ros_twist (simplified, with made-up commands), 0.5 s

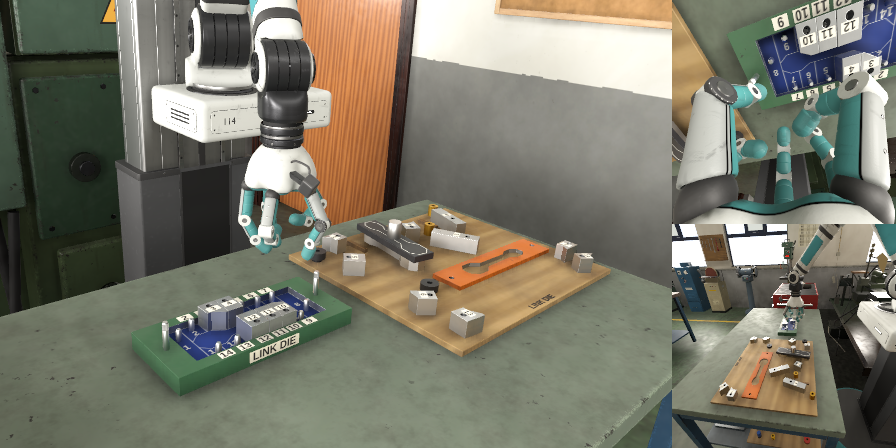R 500 -179 100, 1 0 -100, -94 -34 -2, 41, tips 0 -45 146, 26 -8 108, 12 16 146, -12 16 146, -25 -9 108. Base. Camera 1150 -684 457, -68 64 -36, 67 74 6

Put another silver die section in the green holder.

twist: {linear: {x: -0.011, y: 0.230, z: -0.022}, angular: {x: -0.02, y: 0.02, z: 0.87}}
gripper: {position: 0.041}
thumb: {thumb_x: 0.000, thumb_y: 0.000, thumb_z: 0.000}
index: {index_x: 0.000, index_y: 0.000, index_z: 0.000}
middle: {middle_x: 0.000, middle_y: 0.000, middle_z: 0.000}
ring: {ring_x: 0.000, ring_y: 0.000, ring_z: 0.000}
little: {little_x: 0.000, little_y: 0.000, little_z: 0.000}
cmd_vel: {linear: {x: 0.000, y: 0.000}, angular: {z: 0.000}}
